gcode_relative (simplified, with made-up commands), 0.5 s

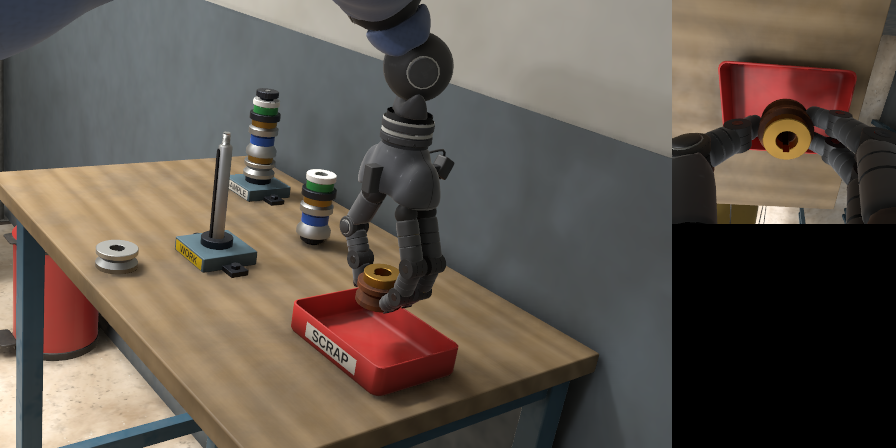R 831 -143 94, 0 0 -100, 15 -99 0, 44, tips 0 -33 176, 15 32 177, -15 34 177. Camera 303 -885 497, 49 80 -35, 87 -47 14

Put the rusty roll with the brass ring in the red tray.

G91 G1 X-0.5 Y0.2 Z-48.0 A0.0 B0.0 C0.0 S29.1
